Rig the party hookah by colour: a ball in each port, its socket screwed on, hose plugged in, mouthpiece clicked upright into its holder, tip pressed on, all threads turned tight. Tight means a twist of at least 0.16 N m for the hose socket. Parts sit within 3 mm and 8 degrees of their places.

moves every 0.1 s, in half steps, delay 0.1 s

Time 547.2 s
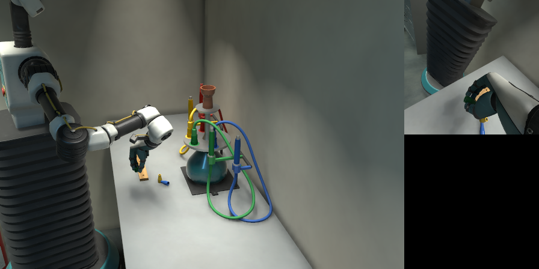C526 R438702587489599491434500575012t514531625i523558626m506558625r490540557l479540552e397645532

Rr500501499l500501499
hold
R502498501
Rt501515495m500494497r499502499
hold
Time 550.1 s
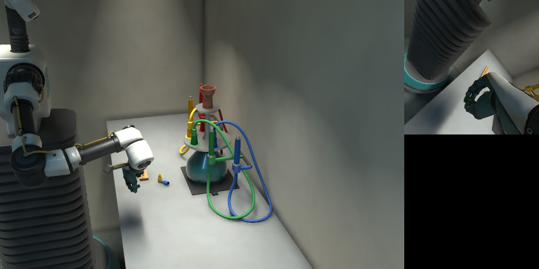C526 R442699551510599513453493588012t514532624i523558626m507559625r490543555l478542551e376650504

R585454540529500457500t502519494
R584450539527500456500t503521493i498489495m500491496
R581446535526502455500
R580442532526502455500
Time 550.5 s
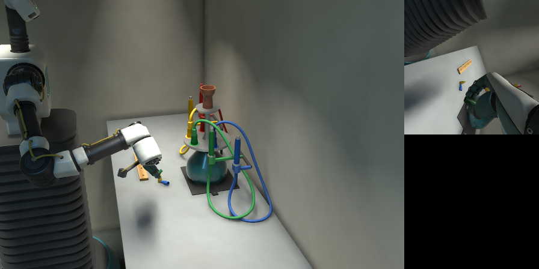C526 R461690560539586533450489586011t514532624i524557625m506558625r490543555l478542551e381654509

R577438529523504456500
R576434528521504455500t503518495i497491497m499492497
R572430526519506454500t503520494i497490497m499491496
R572426522518506456500t503518495i497491497m499492497
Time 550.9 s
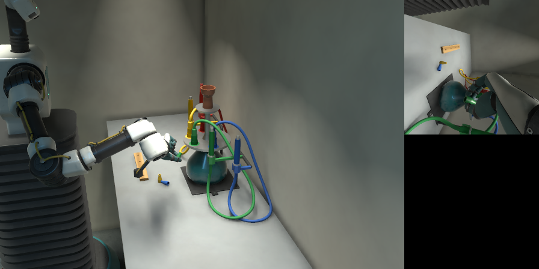C526 R479677567564562545448491585011t514531624i524557625m507558625r490543555l478542551e386657513

R569424520518508456500t504519494i498489496m499491496
R565420518518510456500t503517494m499492496
R562418514516510456500t503520494m499491496
R560416511515510458500t503518494m499492496
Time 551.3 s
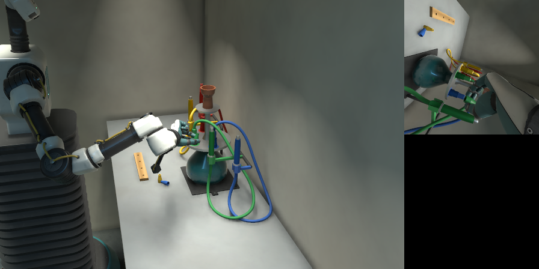C526 R495660571582532547451496587011t514532625i524557626m506558625r490543555l478542551e392658518

R552424509512512463500t503520494
R541434508511510470500t503518494i498490496
R521460504507506481500t502516495m500494497
R504482502t502515496i498491497
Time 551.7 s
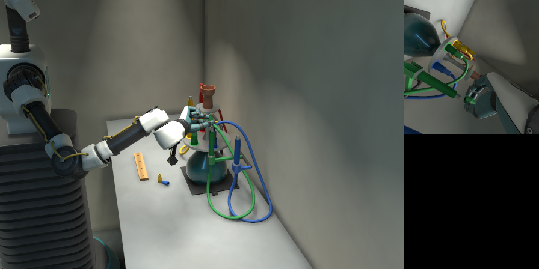C526 R507644572590505543457500590011t514531625i524557626m506558625r490543555l478542551e398659524

hold
hold
hold
hold
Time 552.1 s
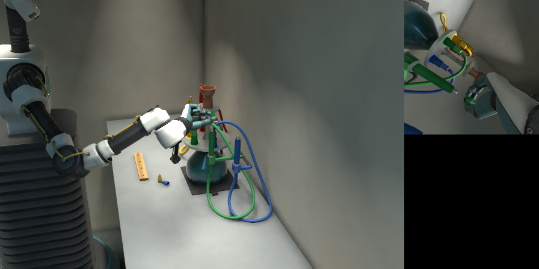C526 R508642572591502542458500591012t514531625i524557626m506558625r490543555l478542551e398658524

hold
R495496504
hold
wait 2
R495512497511500506500
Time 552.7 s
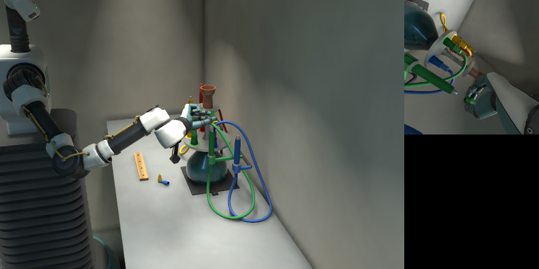C526 R508642573591502542458500591012t514531625i524557626m506558625r490543555l478542551e398659524

R495528493521500511500
R495532493521500511500
R495524497512500506500
R496518503
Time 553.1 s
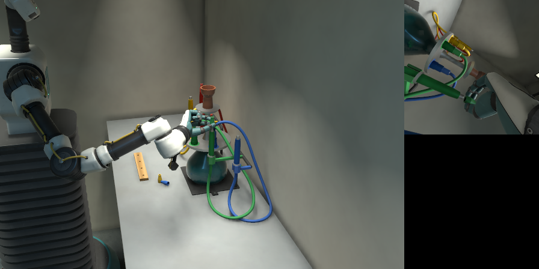C526 R507648571591503542458486590012t514531625i524557626m506558625r490543555l478542551e396660523

R496512503
R496506503500500500500
hold
hold
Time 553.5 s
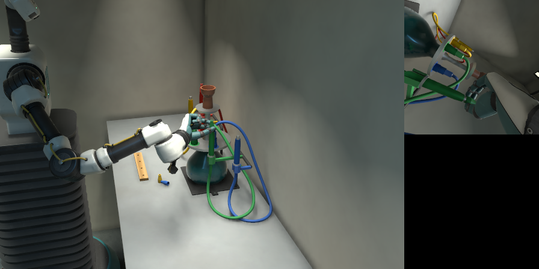C526 R507650571591503542459485590012t514531625i524557626m506558625r490543555l478542551e396661524

hold
R501502503t504520494i498489496m500492497
R502508505t504521493i498488495
R502512505t504522492i498487495m500491496
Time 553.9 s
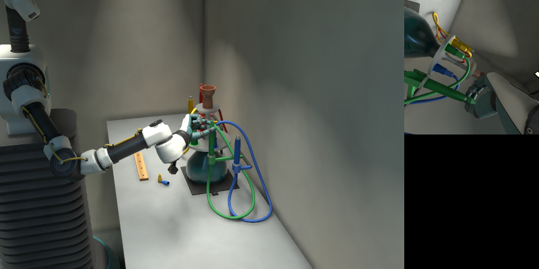C526 R507651571591503542459485590011t513531625i524557626m506558625r490543555l478542551e396661524

R500516504t505525491i497486494m499489494
R501512503t507527489m499487493
Rt508529488i496485493
hold
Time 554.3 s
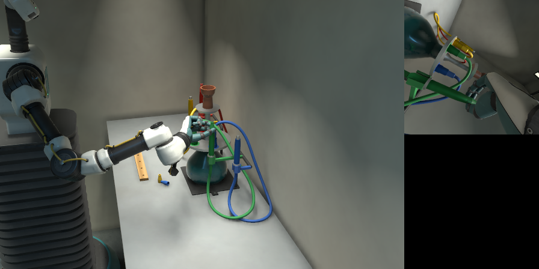C526 R507652572591502542459485590010t512532624i523556625m507559625r490543555l478542551e396662525

Rt508528489
R499504502
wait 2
R499510502
R499516502t509528489
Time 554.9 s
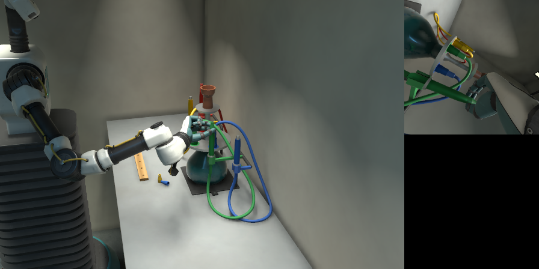C526 R507652572591502542459485590011t512532624i522556625m507558625r490543555l478542551e396662525

R499520502
R502520501
R502520501t506529488i499487495
R502518501
